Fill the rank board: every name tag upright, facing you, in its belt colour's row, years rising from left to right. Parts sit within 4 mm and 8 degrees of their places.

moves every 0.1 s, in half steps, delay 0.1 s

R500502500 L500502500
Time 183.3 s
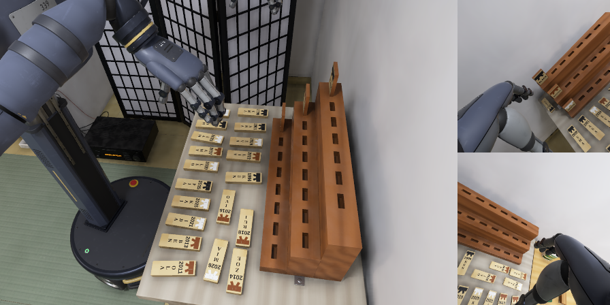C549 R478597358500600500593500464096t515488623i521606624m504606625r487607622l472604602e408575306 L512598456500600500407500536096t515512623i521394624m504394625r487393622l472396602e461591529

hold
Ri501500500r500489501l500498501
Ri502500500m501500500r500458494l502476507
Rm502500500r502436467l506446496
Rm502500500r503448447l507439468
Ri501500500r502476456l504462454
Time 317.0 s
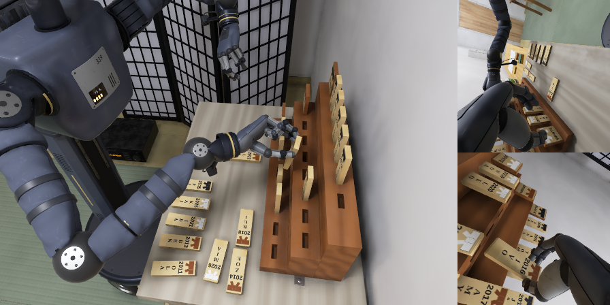C549 R534643371596514475527489596030t515524624i523569625m506569625r490542556l478542551e420647306 L502649458548584476545500589044t515483624i524424625m507424625r491460566l479461559e440616549

R533522494478480483500
R519520495484484488500
R509512495489488490500
R503506496495494495500
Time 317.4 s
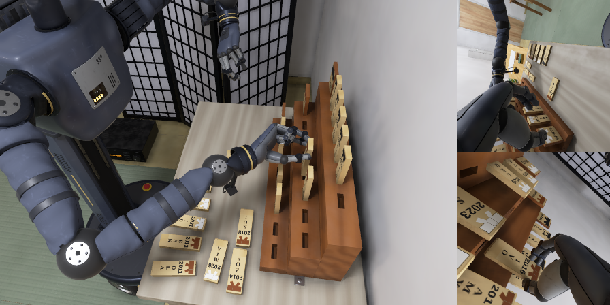C549 R540646371599501486514499599030t515524624i523569625m506569625r490542556l478542551e421645307 L502649458548584476545500589044t515483624i524424625m507424625r491460566l479461559e440616549

R498504500498498500500
hold
hold
R496502497
R496504497
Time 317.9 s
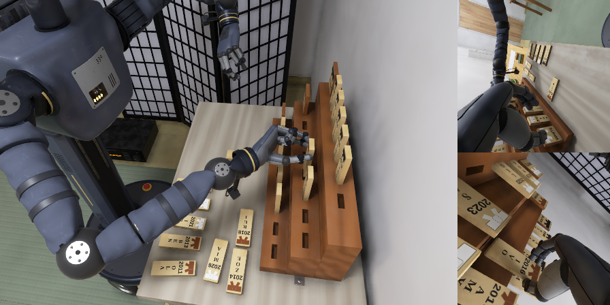C549 R541646371599501487513501599030t515524624i523569625m506569625r490542556l478542551e422645307 L502649458548584476545500589044t515483624i524424625m507424625r491460566l479461559e440616549

R497508495498502500500
R496510497
R496512499
R496512499
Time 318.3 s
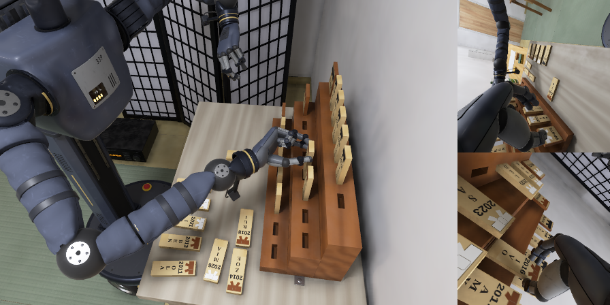C549 R540649371599501486514501599030t515524624i523569625m506569625r490542556l478542551e421646307 L502649458548584476545500589044t515483624i524424625m507424625r491460566l479461559e440616549

R496512499
R496512499
R496514499
R498514498
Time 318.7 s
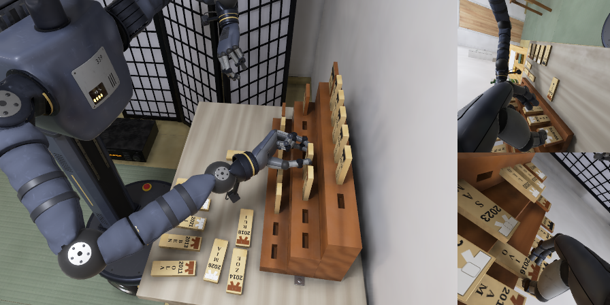C549 R540651371599501486514501599030t515524624i523569625m506569625r490542556l478542551e421648308 L502649458548584476545500589044t515483624i524424625m507424625r491460566l479461559e440616549

R498512498
R496512497
R496512499
R496508499
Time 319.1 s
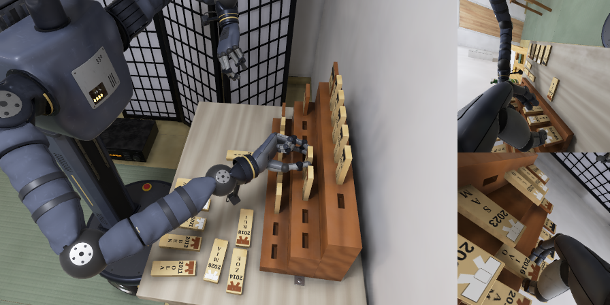C549 R541653371599501486514501599030t515524624i523569625m506569625r490542556l478542551e420650309 L502649458548584476545500589044t515483624i524424625m507424625r491460566l479461559e440616549

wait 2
R496502497t501517495i500491498m500491497
R496500497t500502500i500499500m500499500
Rt500499500i500501500m500501500
Rt500498500i500503500m500503500
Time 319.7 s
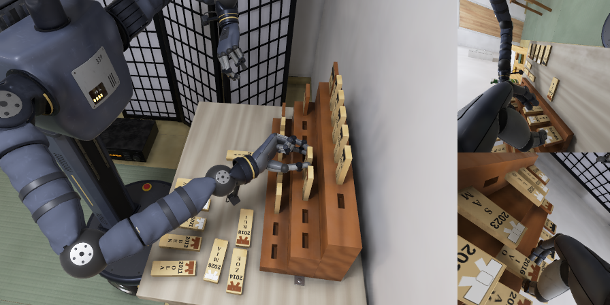C549 R540653371599501486514501599033t515522624i523570625m506570625r490542556l478542551e420650309 L502649458548584476545500589044t515483624i524424625m507424625r491460566l479461559e440616549

Rt500497500i500504500m500504500
R492500499t500494500i500506500m500506500r500499502l500499501
R486498502501500506500t500495500i500504500m500504500r500499504l500498504
R477496503502500512500t500498500i500501500l501498505
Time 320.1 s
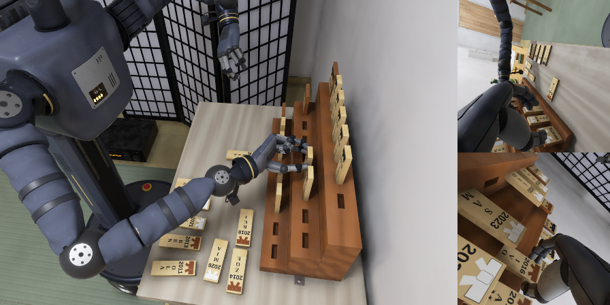C549 R539653371599503486514501599044t515517624i523576625m506576625r490542558l478541553e420649308 L502649458548584476545500589044t515483624i524424625m507424625r491460566l479461559e440616549

R461496505505500523500m501500500r500499506l501499503
R447500507508500533500i501500500l500500502
R434504509507500537500r500499505l500500502
R426508510507500537500r500500502
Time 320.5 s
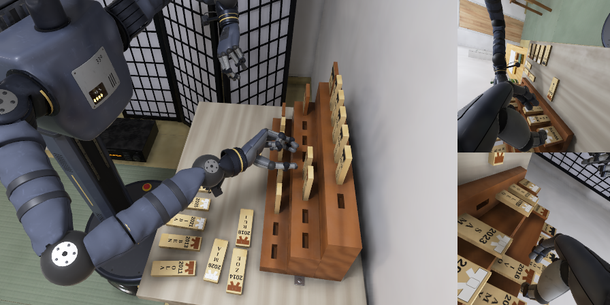C549 R529654373596525487514500599044t515517624i524576625m507576625r490540564l478540557e419633299 L502649458548584476545500589044t515483624i524424625m507424625r491460566l479461559e440616549

R424512510507500537500r500500502l500500502
R426514512507500537500
R426516512507500539500
R428518510507500539500l501499501e518426502
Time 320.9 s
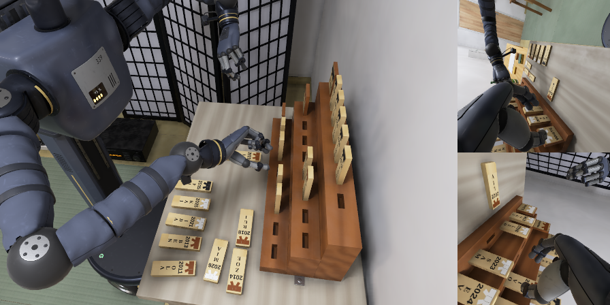C549 R512658375585552488514500599044t515517624i524576625m507576625r490540566l478540559e417619294 L502649458548584476545500589044t515483624i524424625m507424625r491460566l479461559e440616549

R430520511507500537500
R430522511507500537500
R430524513507500539500
R432526513507500539500
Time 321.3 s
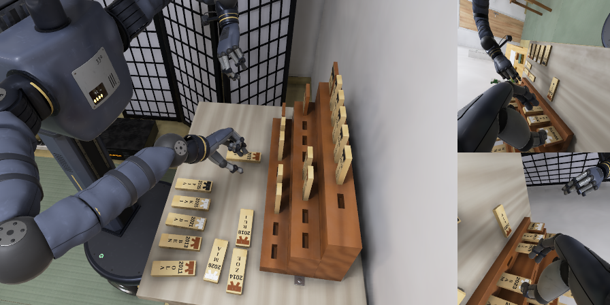C549 R496663377566574491515499599044t515517624i524576625m507576625r490540566l479539559e415607293 L502649458548584476545500589044t515483624i524424625m507424625r491460566l479461559e440616549

R434528511507500537500
R434532511507498537500
R436536509507500537500
R438540510507500537500
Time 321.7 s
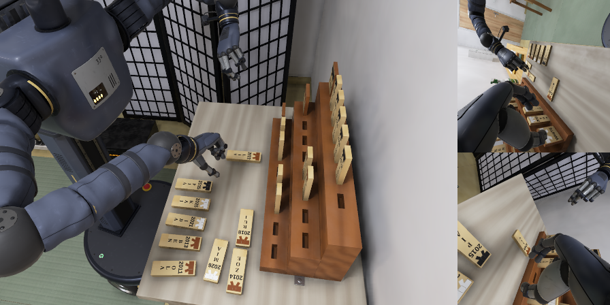C549 R481670380543590495515499599044t515517624i524576625m507576625r490540566l479539559e415603293 L502649458548584476545500589044t515483624i524424625m507424625r491460566l479461559e440616549

R440546508507500539500
R446550509507500539500e534512519
R459550506507500537500
R473548502505500535500
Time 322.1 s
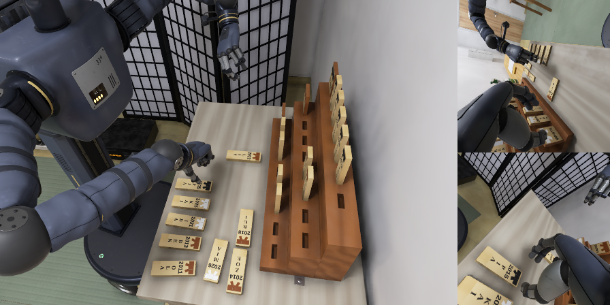C549 R469681382515599500515498599044t515517624i524576625m507576625r490540566l479539559e418606294 L502649458548584476545500589044t515483624i524424625m507424625r491460566l479461559e440616549

R486538500504500527500
R494524499504500519500
R496512499
R498504500502500502500
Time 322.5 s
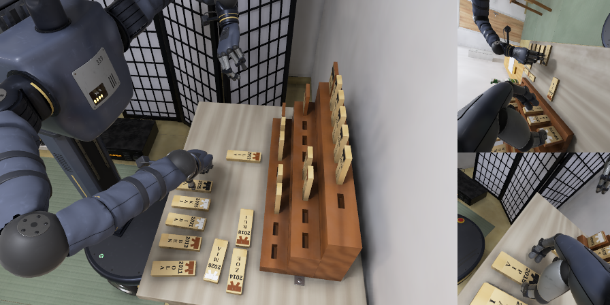C549 R467687382500600502515498599044t515517624i524576625m507576625r490540566l479539559e420611296 L502649458548584476545500589044t515483624i524424625m507424625r491460566l479461559e440616549

hold
hold
R496520497
R496536497498500500500
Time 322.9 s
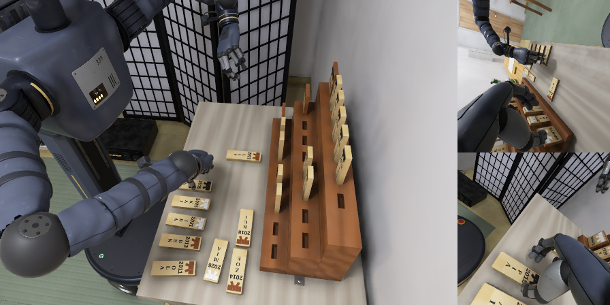C549 R467688382499600502515498599044t515517624i524576625m507576625r490540566l479539559e420612296 L502649458548584476545500589044t515483624i524424625m507424625r491460566l479461559e440616549

R498536498e526512518
R498528498t500504500i500496500m500496500
R496520499t500511500i500488500m500489500
R498514500t501508499i499496500m500496499r500500499
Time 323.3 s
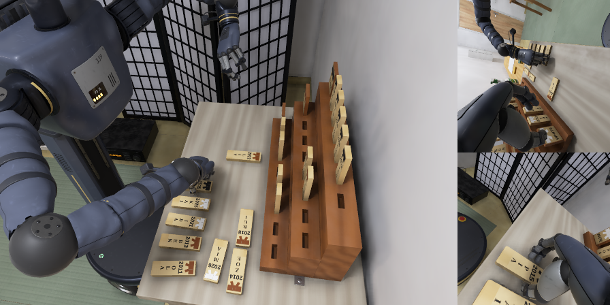C549 R467694382499600501515499599036t515521624i524572625m507572625r490540566l479539559e422615297 L502649458548584476545500589044t515483624i524424625m507424625r491460566l479461559e440615549

Rt500501500i500498500m500498500r499500500
R496504497t501509498i499495499m499496498r500500499
Rt502520495i499488497m499489497r500500497l500500498
Rt503531490i498483496m499484495
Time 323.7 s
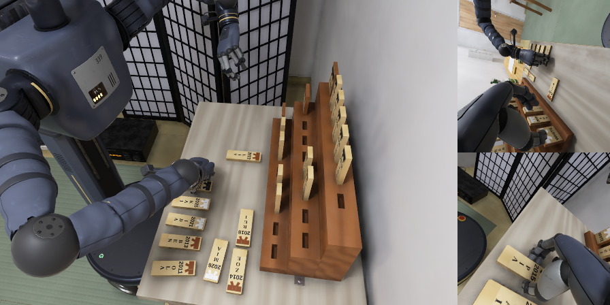C549 R468695382499600501515499599032t515523624i524570625m506570625r490540565l479539559e422615297 L502649458548584476545500589044t515483624i524424625m507424625r491460566l479461559e440615549

R496502499500500498500r500500497l501500497
R496492497499500494500t503531490i498485496r500500497l501501497
R499476496498500486500t503531489
R507452491497500475500r500500497l500500498
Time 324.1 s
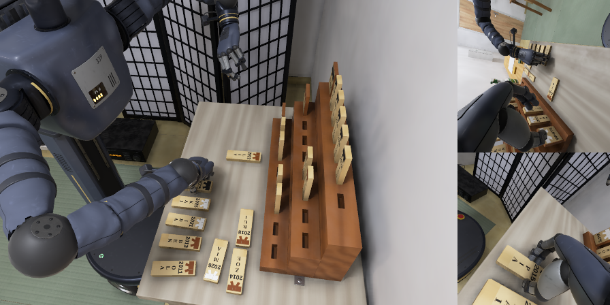C549 R468692382505600501515499599030t515524624i523569626m506569625r490540561l479540555e421613296 L502649458548584476545500589044t515483624i524424625m507424625r491460566l479461559e440615549

R516434484496500469500r500500497l500500498e493450495
R530424476495500465500 Le504496501
R543420468493500463500i498484495m500485494r500501498l500501498
R552422461493500463500e483464494
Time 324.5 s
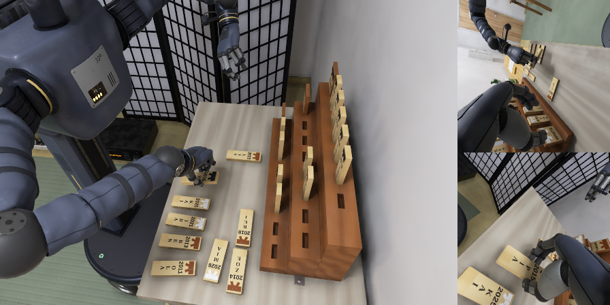C549 R476676377530595497515499599030t515524624i523569626m506569625r491540558l479540553e414603292 L501649458548584476545500589044t515483624i524424625m507424625r491460566l479461559e440615549

R558426458493500463500e488468496
R561432456493500463500t502530489r499501499l500501499e494478499
R563436456493500463500e500484502
R567438455493500463500e504490503
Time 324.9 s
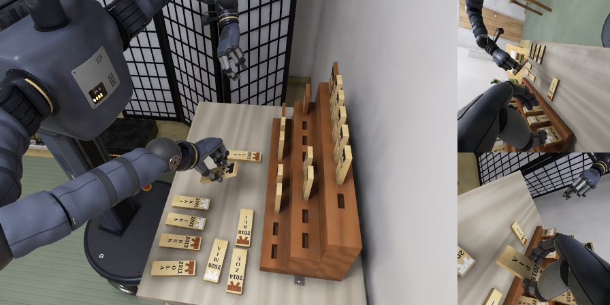C549 R491659368556582493514499599030t515524624i523569625m507569625r490542557l478541552e407598290 L502649458548584476545500589044t515483624i524424625m507424625r491460566l479461559e440615549

R569442453495500463500r500501499l500501499e509492505
R571446451495500461500
R573450451493500461500
R575452452493500463500
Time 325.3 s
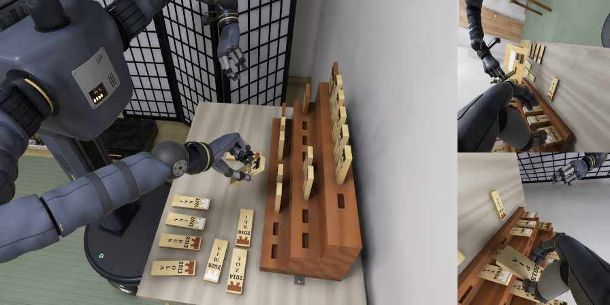C549 R509646357577563490514499599030t514524624i523569625m507569625r490542556l478542551e405598289 L502649458548584476545500589044t515483624i524424625m507424625r491460566l479461559e440615549

R579454452493500463500e538500515
R581460451493500463500e542514516
R583466453493500461500e548546517
R583472455495500463500e550584519
